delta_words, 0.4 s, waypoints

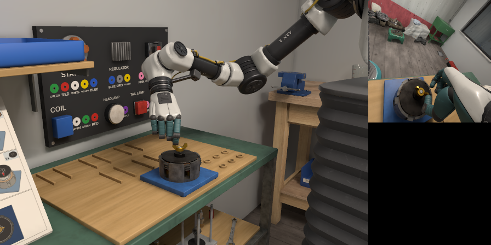R -25 293 817, 6 100 -7, 19 -8 -98, 10, tips 18 29 107, 17 65 108, 6 43 74, -10 40 66, -22 39 59. Base. Camera 405, 0 27 96, 100 -1 0

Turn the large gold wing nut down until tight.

R right 1 up 15 away 3 tipaway 1 open 29t498480512i498525516m499500500r500500499l500500500 B500500500
